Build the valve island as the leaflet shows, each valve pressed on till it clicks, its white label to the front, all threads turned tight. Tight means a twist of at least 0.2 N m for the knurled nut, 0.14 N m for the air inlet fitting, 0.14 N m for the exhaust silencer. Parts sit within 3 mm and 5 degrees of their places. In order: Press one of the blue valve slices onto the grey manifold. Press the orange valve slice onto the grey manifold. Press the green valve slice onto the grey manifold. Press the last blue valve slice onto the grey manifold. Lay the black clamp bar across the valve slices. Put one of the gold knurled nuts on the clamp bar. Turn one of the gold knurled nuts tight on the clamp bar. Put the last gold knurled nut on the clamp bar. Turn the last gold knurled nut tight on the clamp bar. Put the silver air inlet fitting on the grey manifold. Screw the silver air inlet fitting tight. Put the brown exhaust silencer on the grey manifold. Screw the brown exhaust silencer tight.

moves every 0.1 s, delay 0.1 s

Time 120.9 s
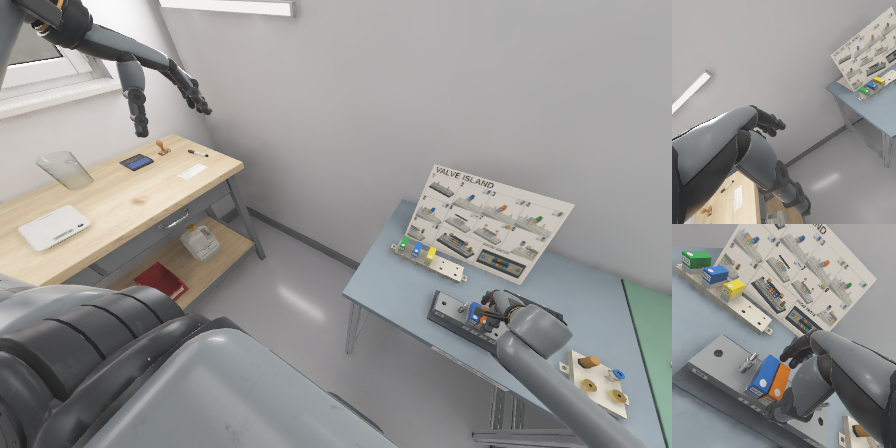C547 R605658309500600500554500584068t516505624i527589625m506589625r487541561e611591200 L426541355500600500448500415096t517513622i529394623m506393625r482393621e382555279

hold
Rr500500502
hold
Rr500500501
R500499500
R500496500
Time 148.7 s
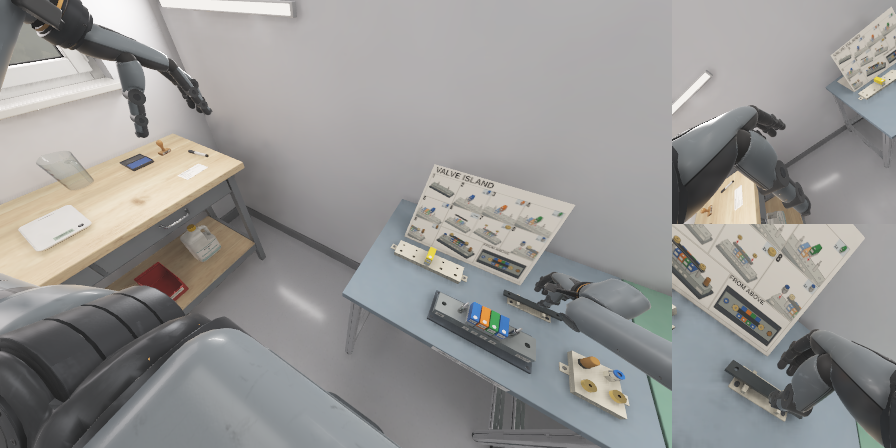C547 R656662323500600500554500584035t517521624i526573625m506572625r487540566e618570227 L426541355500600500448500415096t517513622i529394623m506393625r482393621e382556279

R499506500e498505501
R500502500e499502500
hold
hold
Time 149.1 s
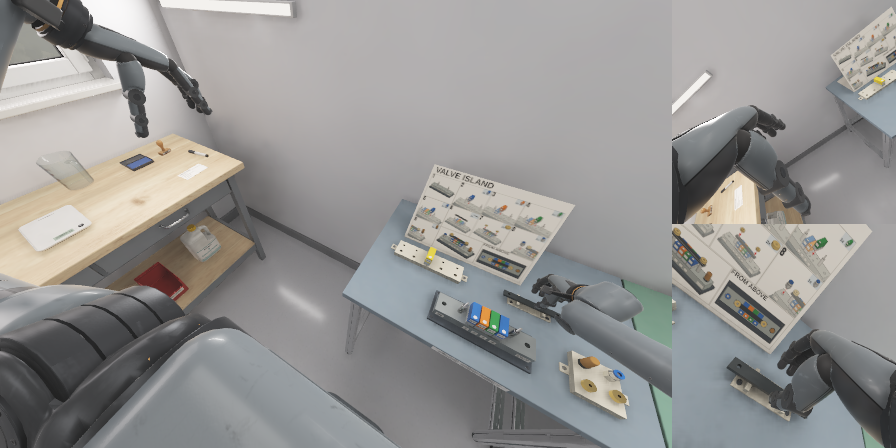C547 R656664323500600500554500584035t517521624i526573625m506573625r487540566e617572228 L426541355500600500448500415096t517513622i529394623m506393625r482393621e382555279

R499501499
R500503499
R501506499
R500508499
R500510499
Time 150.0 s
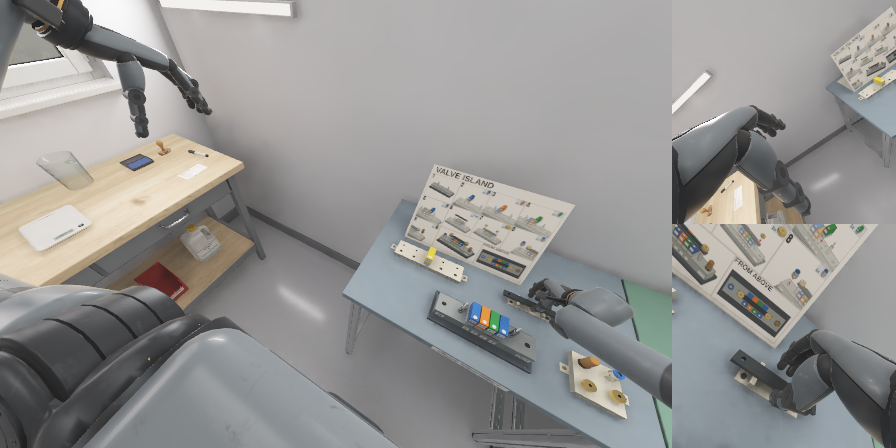C547 R656670323500600500554500584030t517524624i526570625m506570625r487540566e615576229 L426541355500600500448500415096t517513622i529394623m506393625r482393621e382555279

R500504500t500504500i499495500m500495500
Rt500504500i499495500m500495500
Rt500504500i499494500m500495500
Rt500499500i499494500m500499500
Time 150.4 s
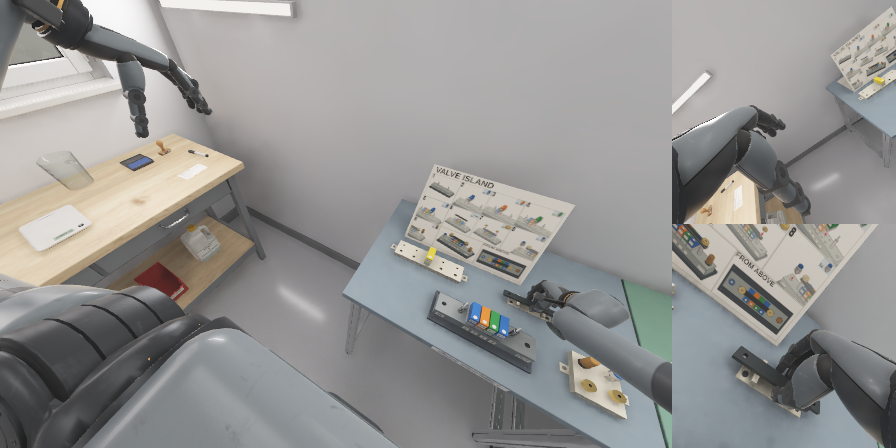C547 R656672323500600500554500584019t517529624i525564625m506564625r487540566e615577230 L426541355500600500448500415096t517513622i529394623m506393625r482393621e382555279

Rt500506498i500497498m500497498
Rt501514495i500495497m500495497r500500497
Rt502521493i500493497m500492496
Rt502518495m500492497r500500497
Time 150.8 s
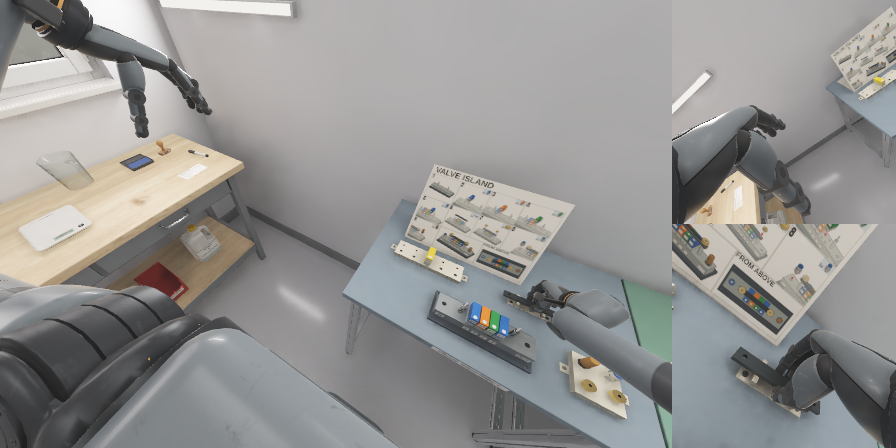C547 R656672323500600500554500584016t517530623i525562624m506562624r487540566e615577230 L426541355500600500448500415096t517513622i529394623m506393625r482393621e382555279

R500499500i499491497r500500497
R500497500r500500497
R500491500r500500497
R499483500
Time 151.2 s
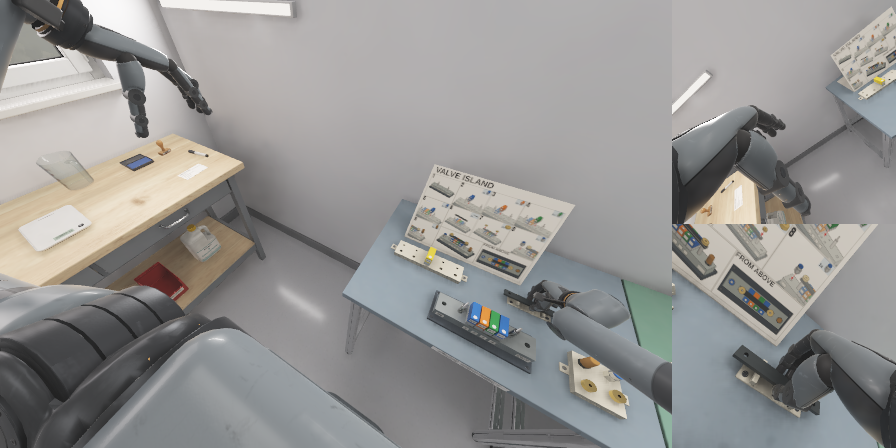C547 R656671323500600500554500584015t517531623i525562624m506562624r487540561e615577230 L426541355500600500448500415096t517513622i529394623m506393625r482393621e382555279

R497474499r500501497
R493466498e512476485
R484460495e513472480
R474459491r500501499e511473474
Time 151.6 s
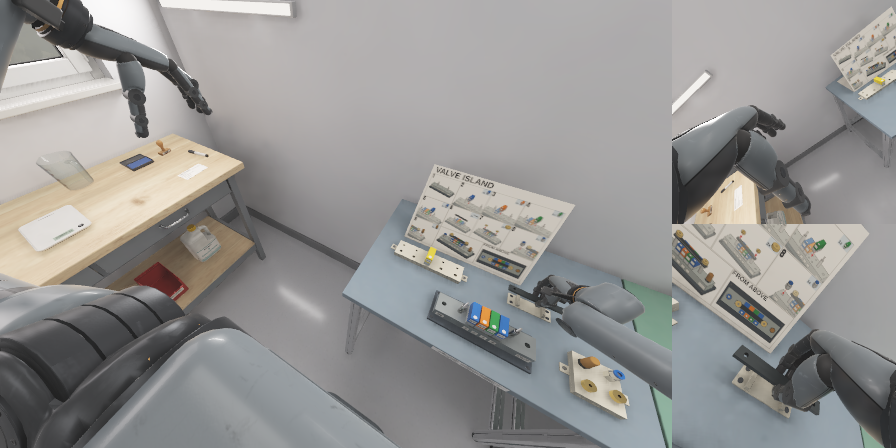C547 R654661322500600501554499584015t517531623i525562624m506562624r487541558e618570225 L426541355500600500448500415096t517513622i529394623m506393625r482393621e382555279

R463464488e509477474
R454473484
R446483483r500501499
R443490482
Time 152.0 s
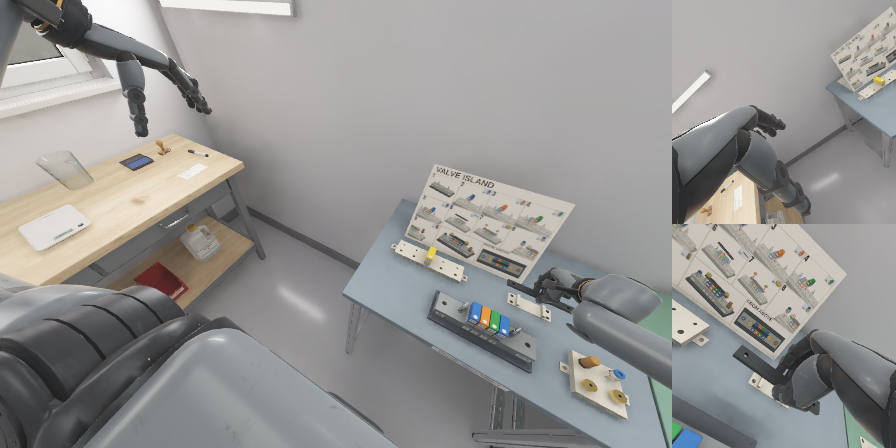C547 R640646318501600501554499584015t517531623i525562624m506562624r487542557e622560214 L426541355500600500448500415096t517513622i529394623m506393625r482393621e382555280

R445497482
R451501484
R460505487
R470507491
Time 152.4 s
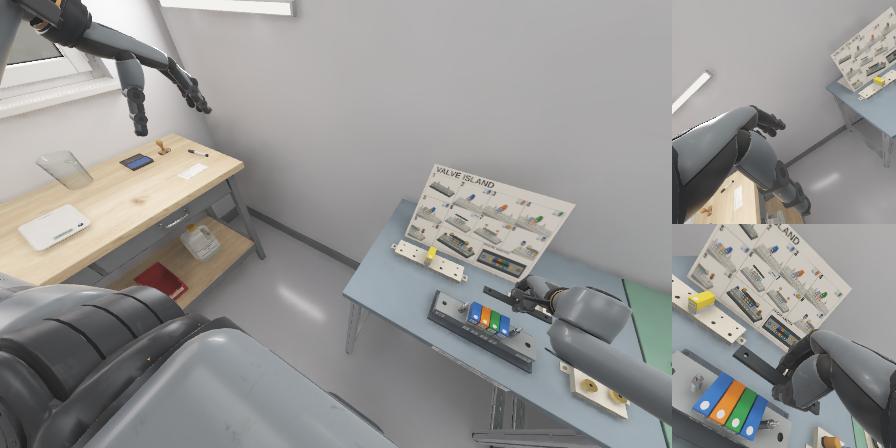C547 R617643310501600501554499584015t517531623i525562624m506562624r486543556e622561207 L427540355500600500448500415096t517513622i529394623m506393625r482393621e382555280

R481509494e499505502
R489510497e499504503
R496508499
R499507499
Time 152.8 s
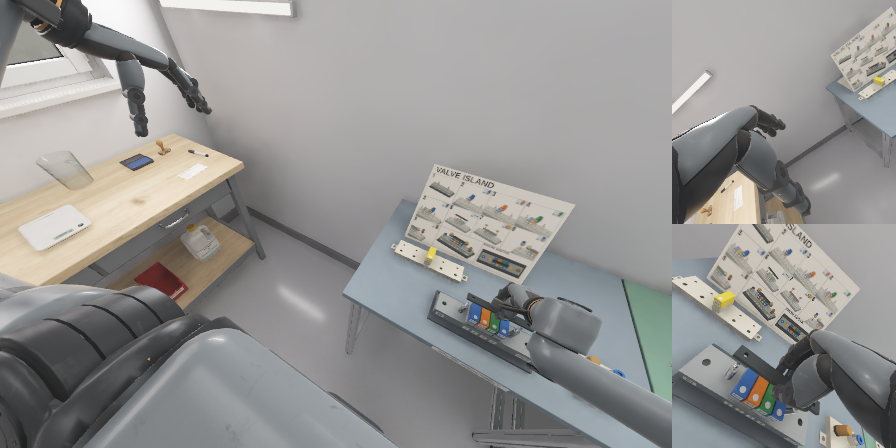C547 R608647308500600501554499584015t517531623i525562624m506562624r486543556e622564207 L426541355500600500448500415096t517513622i529394623m506393625r482393621e382555279

hold
R500501500
hold
hold
R500500500
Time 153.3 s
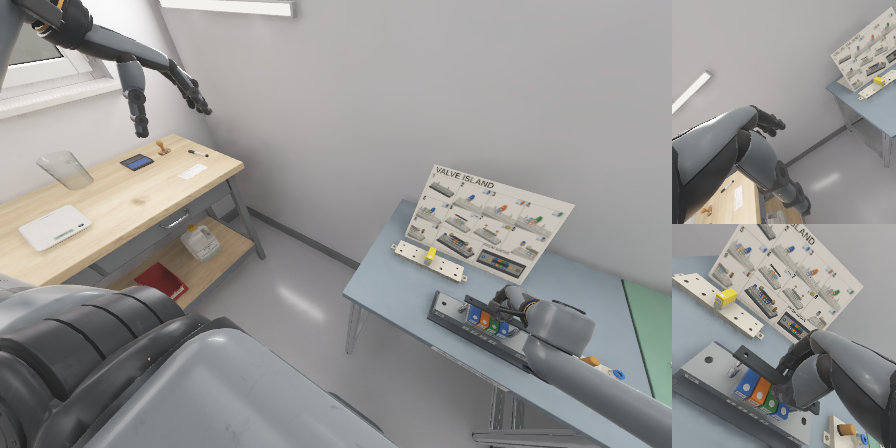C547 R607649308500600500554500584015t517531623i525562624m506562624r486543556e622565207 L426541355500600500448500415096t517513622i529394623m506393625r482393621e382555279

R500501500500500499500
R500502499500499499500
R500503499500499499500
R500503499
R499504500500500499500
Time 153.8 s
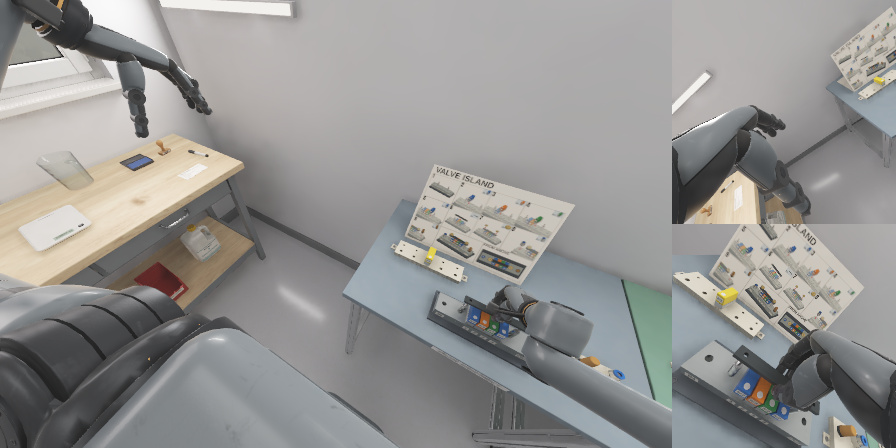C547 R608650307501600500553499585015t517531623i525562624m506562624r486543556e622565207 L426541355500600500448500415096t517513622i529394623m506393625r482393621e382555279

R500504500
R500505500
R500504499
R500503499
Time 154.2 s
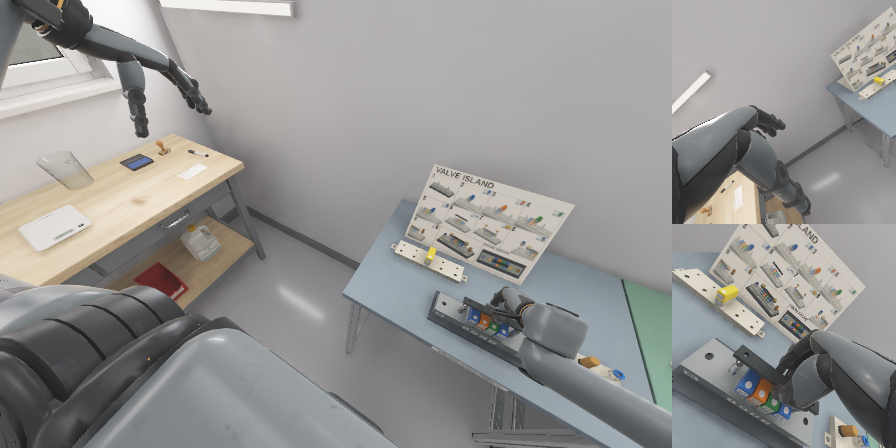C547 R608652307502600500553499585015t517531623i525562624m506562624r486543556e621567208 L426541355500600500448500415096t517513622i529394623m506393625r482393621e382555279

R500501500
hold
R500500500
hold
R500500500
hold
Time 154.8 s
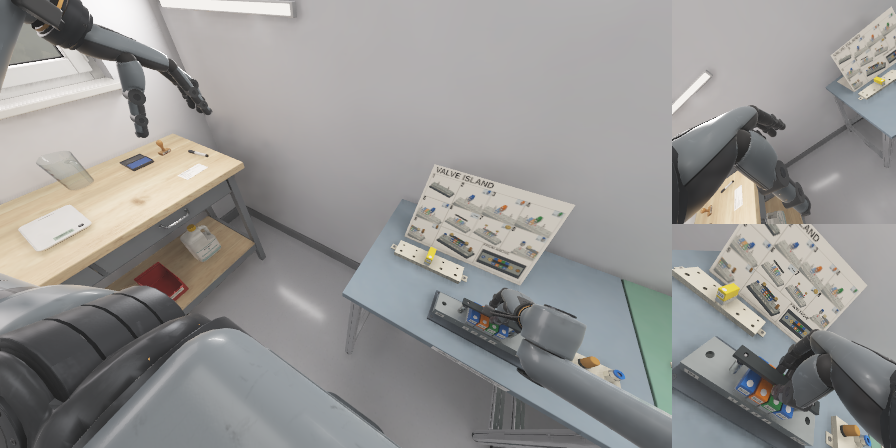C547 R607653307502600500553499585015t517531623i525562624m506562624r486543556e621567208 L426541355500600500448500415096t517513622i529394623m506393625r482393621e382555279

hold
R500500500
R500501500
R500503500
R500504500500499499500
R500504500
R500503500500500500500
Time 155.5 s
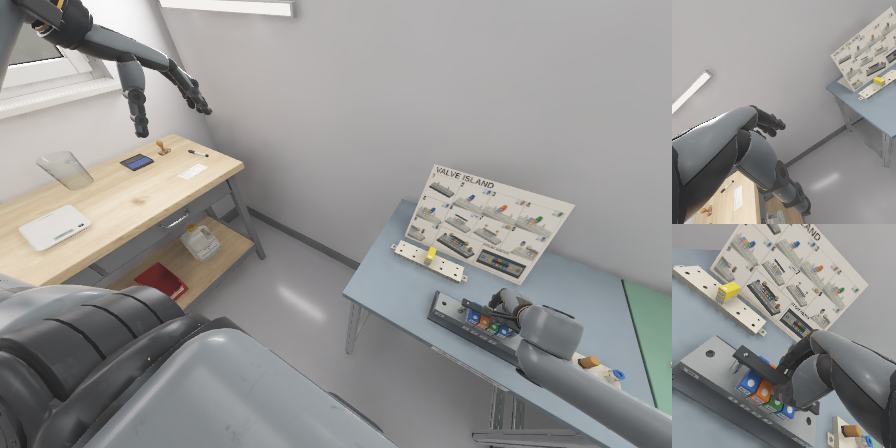C547 R608654307503600500553498585015t517531623i525562624m506562624r486543556e621568208 L426541355500600500448500415096t517513622i529394623m506393625r482393621e382555279

R500503500
hold
R500501499
hold
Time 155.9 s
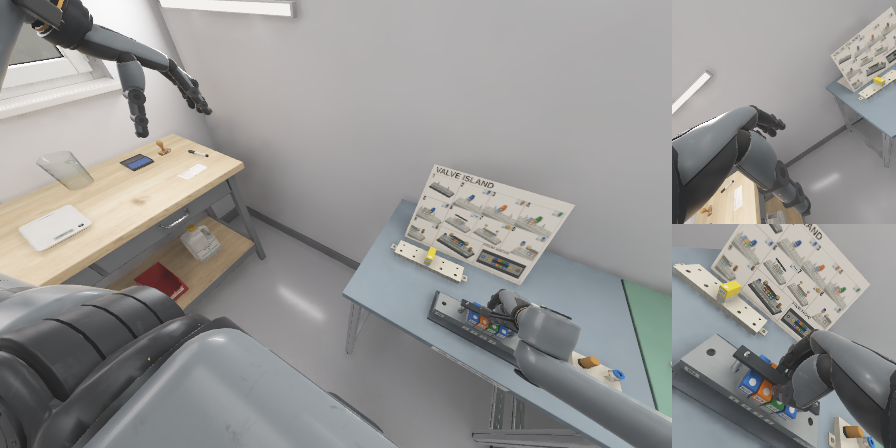C547 R608655307503600500553498585015t517531623i525562624m506562624r486543556e621569208 L427541355500600500448500415096t517513622i529394623m506393625r482393621e382555279

hold
Rt501509498i500496499m500496499
Rt500499500i500499500m500499500
Ri500501500m500501500
Rt500498500i500501500m500501500
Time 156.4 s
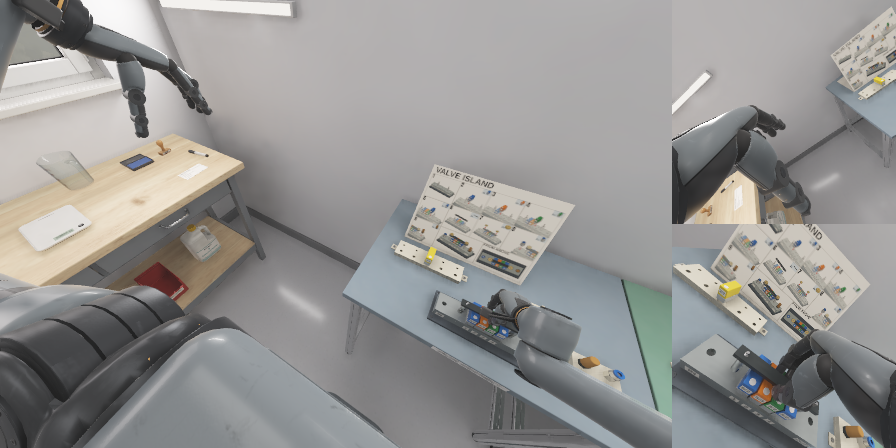C547 R608655307503600500553498585017t517530623i525563625m506563625r486543556e621569208 L426541355500600500448500415096t517513622i529394623m506393625r482393621e382555279

Rt500498500i500502500m500502500
Rt500497500i500502500m500503499
Rt500492500i501507500m500507499r500499504
Rt500490501m500506500r500499505
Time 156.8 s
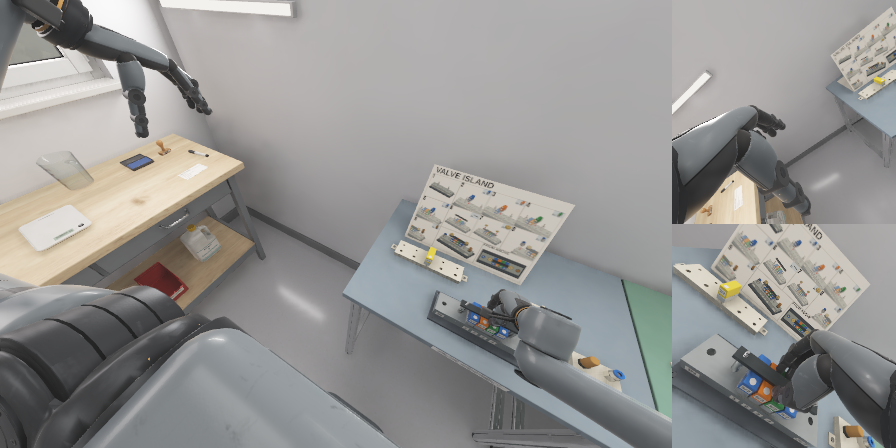C547 R608655307503600500553498585021t517529623i525566625m506566624r486543556e621569208 L426541355500600500448500415096t517513622i529394623m506393625r482393621e382555279

Rt500490501r500499505
Rr500499505
Rt500494500r500499505
Rr500499504
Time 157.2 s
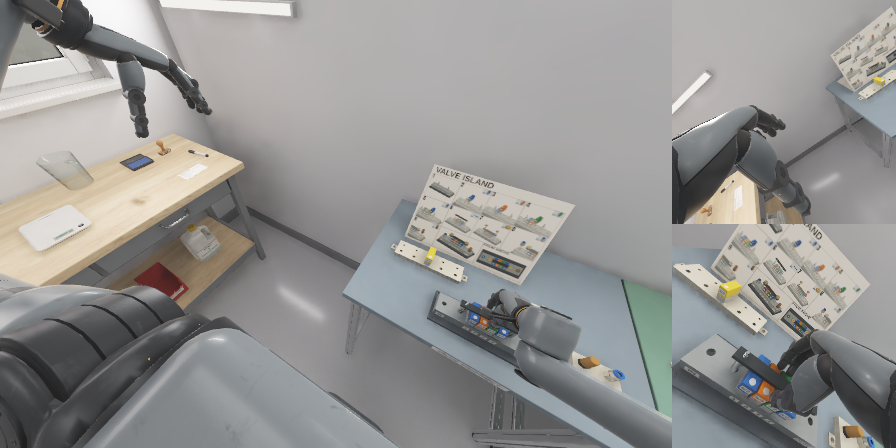C547 R608655307503600500553498585035t517520624i526571625m506571625r487541563e621569208 L426541355500600500448500415096t517513622i529394623m506393625r482393621e382555279

Rt500501500
Rt500504500
hold
R500498500
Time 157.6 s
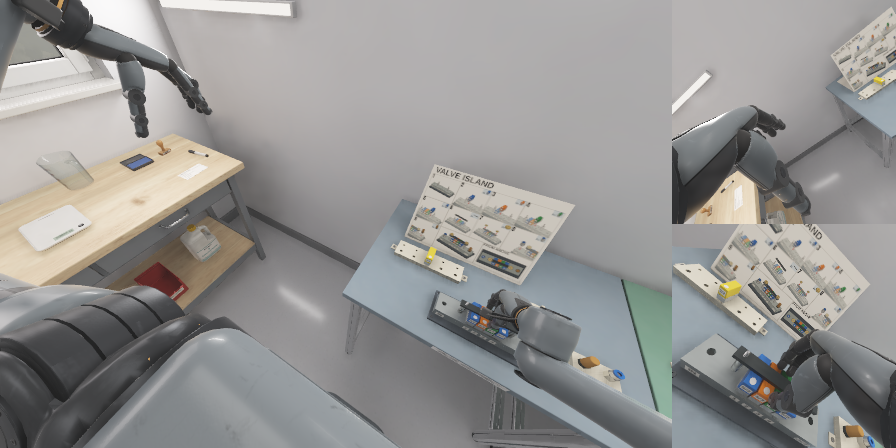C547 R608655307503600500553498585035t517520624i526572625m506571625r487540566e621569208 L426541355500600500448500415096t517513622i529394623m506393625r482393621e382555279

R500494500
R501489501
R500485501
R501483499500499500500t500497500i500503500m500504500
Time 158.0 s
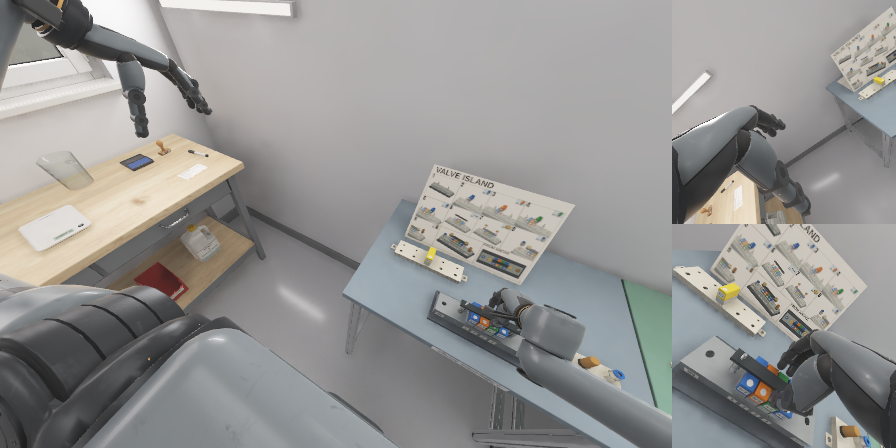C547 R608652307503600500553498585033t517522624i526572625m506571625r487540566e621568208 L426541355500600500448500415096t517513622i529394623m506393625r482393621e382555279

R504482497500497500500
R510486493500494500500
R517491488500490500500e502479485
R526496481500484501500
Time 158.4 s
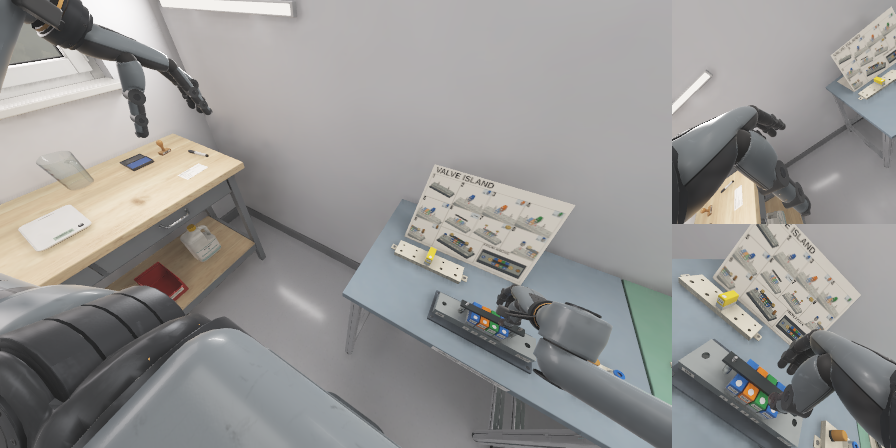C547 R610646305503600501547498588039t517519624i526574625m506575625r487540566e622562204 L427541355500600500448500415096t517513622i529394623m506393625r482393621e382555279

R535498475500478501500
R536500473500478501500
R530499478500482500500
R525500482499485500500
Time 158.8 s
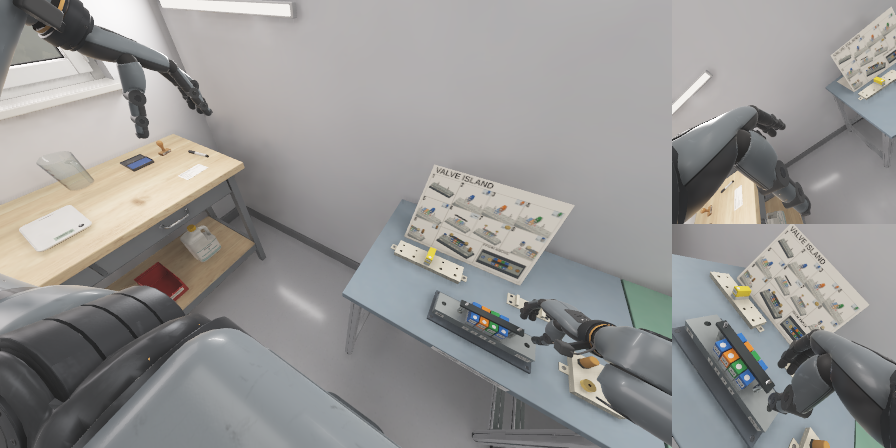C547 R624645295502600501519499598040t517519624i526575625m506575625r487540566e622551195 L426541355500600500448500415096t517513622i529394623m506393625r482393621e382556279

R522500484499485501500
R521500486500486501500
R516500489500489500500
R515500491500493499500
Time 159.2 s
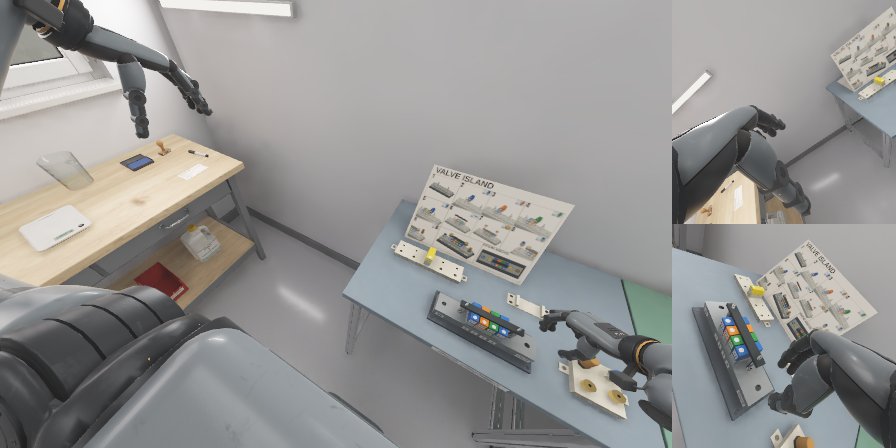C547 R633645288501600501498499600040t517519624i526575625m506575625r487540566e621542195 L426541355500600500448500414096t517513622i529394623m506393625r482393621e382556279

R516501491499495498500e499490506
R512501491499495499500e500506494
R506502491498493501500e500510490
R508500492499493501500e500509492
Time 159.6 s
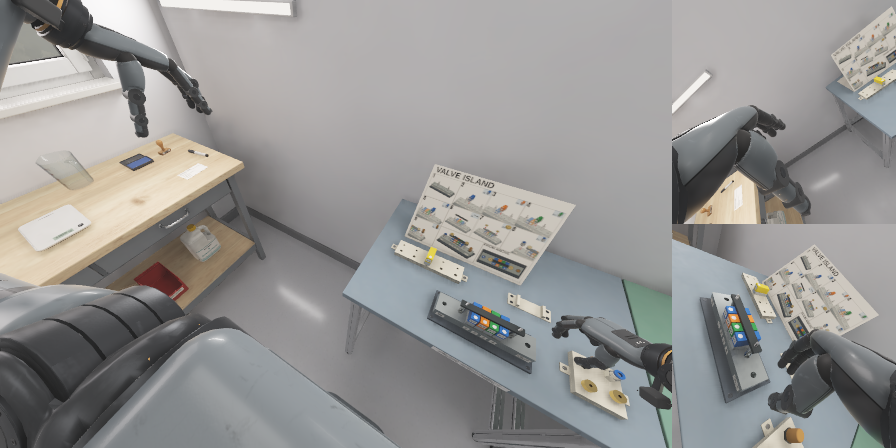C547 R638645285502600502490499599040t517519624i526575625m506575625r487540566e621537198 L427541355500600500448500415096t517513622i529394623m506393625r482393621e382556279

R510500492499493501500e500510493
R510500493500493500500
R510501493500494500500
R514503490499492500500
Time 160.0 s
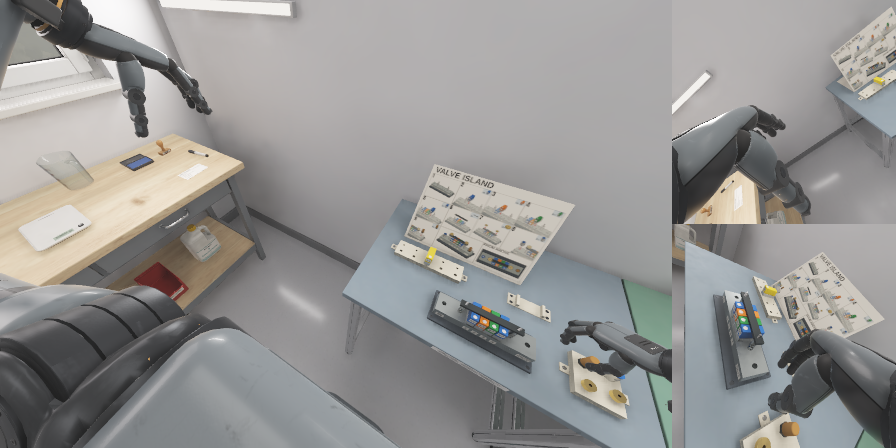C547 R642645282502600501480499598040t517519624i526575625m506575625r487540566e621541195 L426541355500600500448500415096t517513622i529394623m506393625r482393621e382555279

R526509481499484500500
R534516475499479500500
R532524477500480501500
R524527483500484501500
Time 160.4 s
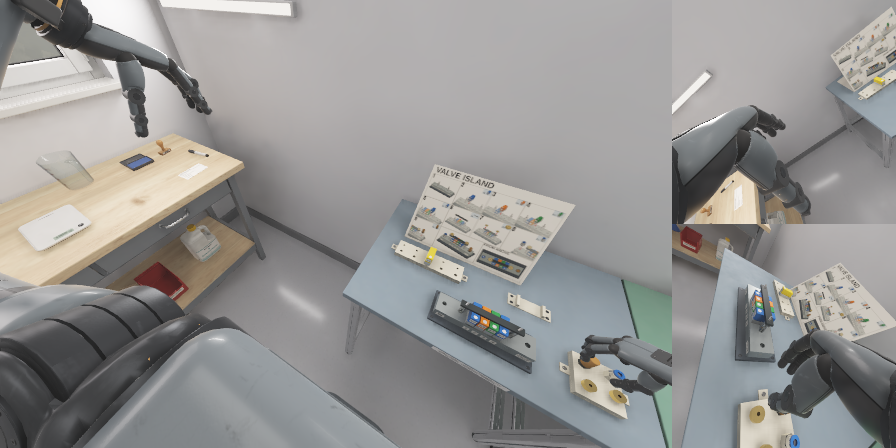C547 R653650274501600501457500590040t517519624i526575625m506575625r487540566e622548196 L427541355500600500448500415096t517513622i529394623m506393625r482393621e382555279

R514527489500490500500
R507522494500495499500
R503515498
R501509499
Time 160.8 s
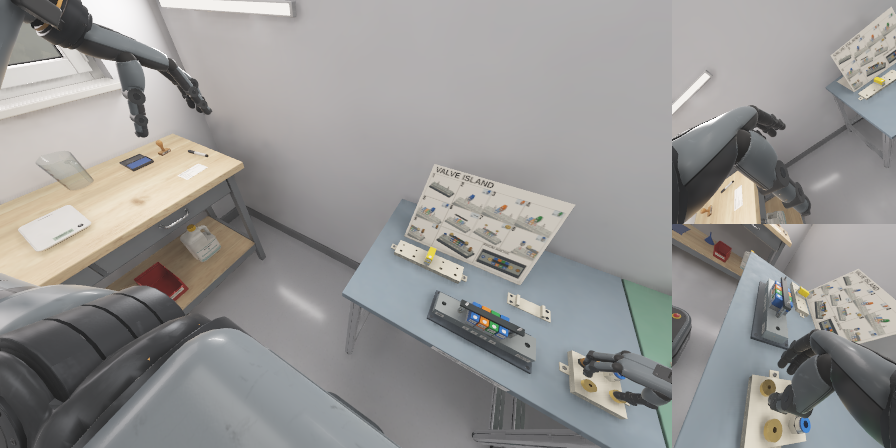C547 R658660269501600501446499584040t517519624i526575625m506575625r487540566e622560203 L426541355500600500448500415096t517513622i529394623m506393625r482393621e382555279

hold
hold
hold
hold
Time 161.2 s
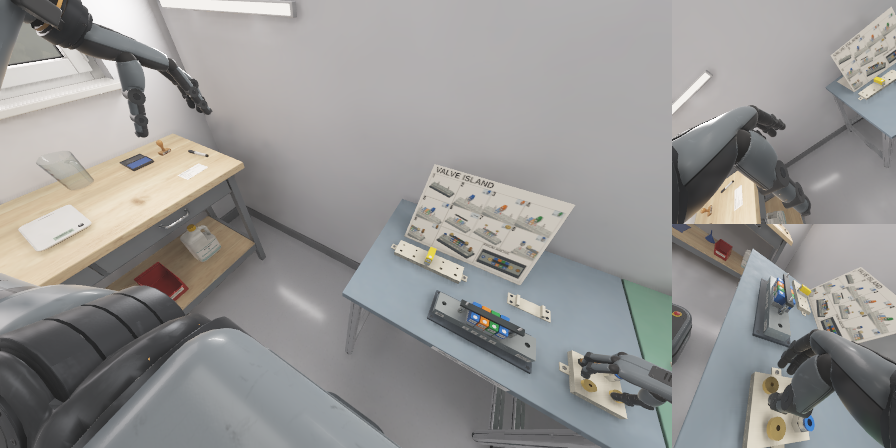C547 R659662269501600501446500584040t517519624i526575625m506575625r487540566e622561204 L426541355500600500448500415096t517513622i529394623m506393625r482393621e382555279

R499501501
R499503501
R500507500
R500509500
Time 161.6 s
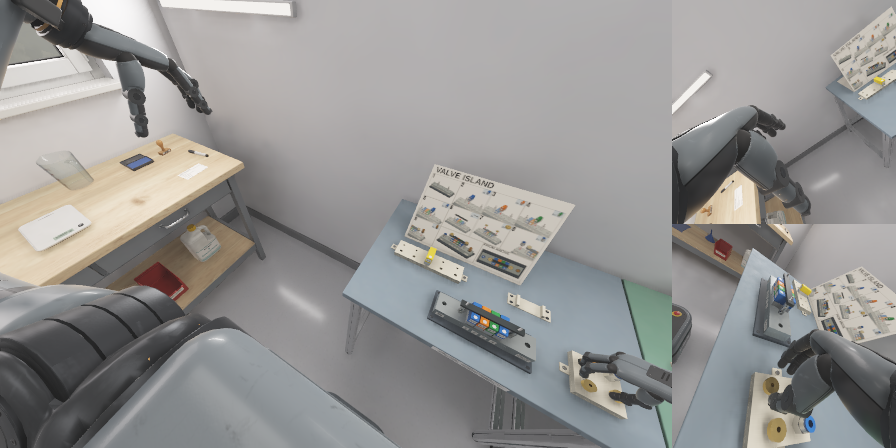C547 R659663270501600501446500584040t517519624i526575625m506575625r487540566e622562204 L427541355500600500448500415096t517513622i529394623m506393625r482393621e382555279

R500510500499501501500
R499511501t500504500i500497500m500497500
R499511501t500506500i500495500m500495500
R500509500i500495500m500495500
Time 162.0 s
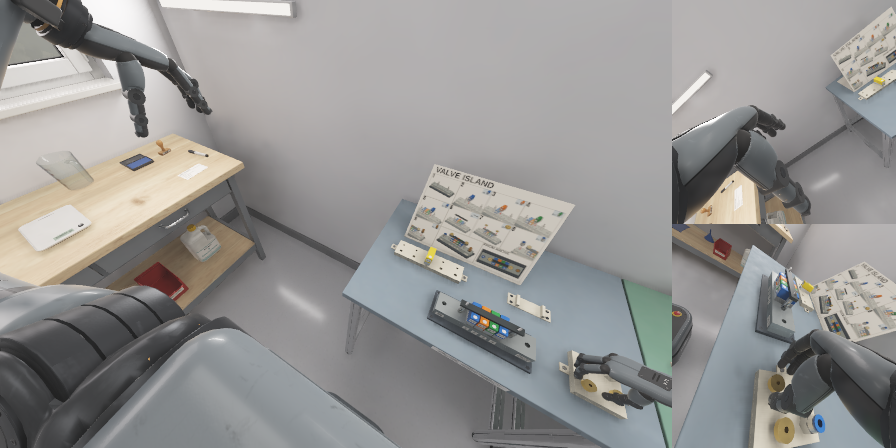C547 R658668270500600500447500585036t517521624i526573625m506573625r487540566e621565206 L426541355500600500448500415096t517513622i529394623m506393625r482393621e382555279

R500506500t500504500i500495500m500495500
R500504500t500504500i500495500m500495500
Rt500504500i500495500m500495500
Rt500504500i500495500m500495500
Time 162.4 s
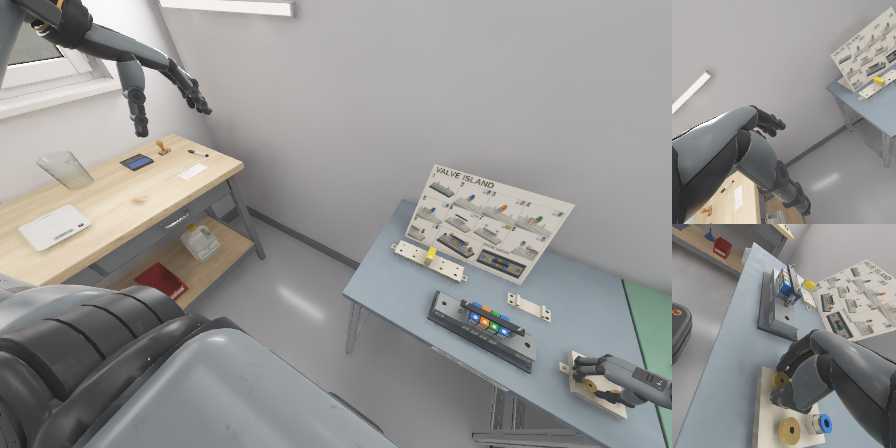C547 R658670270500600500447500585024t517526624i525566625m506567625r487540566e621568208 L426541355500600500448500415096t517513622i529394623m506393625r482393621e382555279

Rt500499500i500497500m500495500
Ri500500499m500495500
Rm500495500
Rt500505499i500497499m500499499
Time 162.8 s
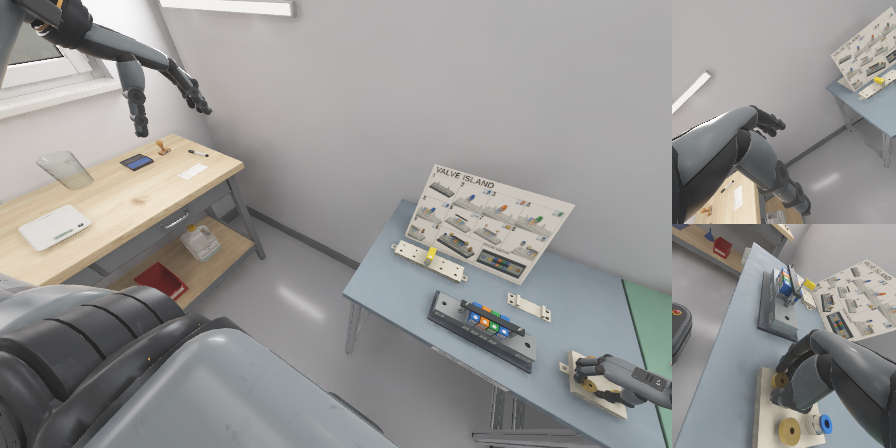C547 R658670270500600500447500585022t517525624i525565624m506561625r487540566e621568208 L426541355500600500448500415096t517513622i529394623m506393625r482393621e382555279

Rt501512497i499494499m500498498r500500498
Rr500500497
Rt501512497i499494499m500495498r500500497
R500499500t501513497i499492498m500494498r500500497
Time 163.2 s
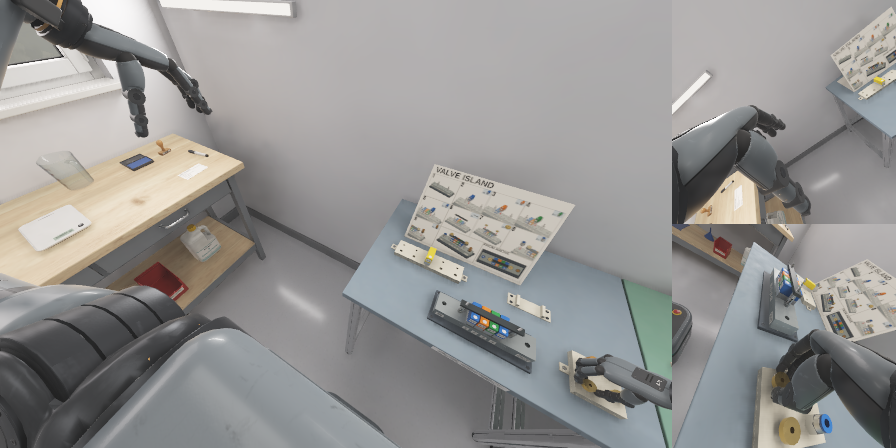C547 R658670270500600500447500585019t517528623i525564625m506561624r487540564e621568208 L426541355500600500448500415096t517513622i529394623m506393625r482393621e382555279

R500497500t501512497r500500497
R500493500r500500497
R500488500r500500497
R500479500
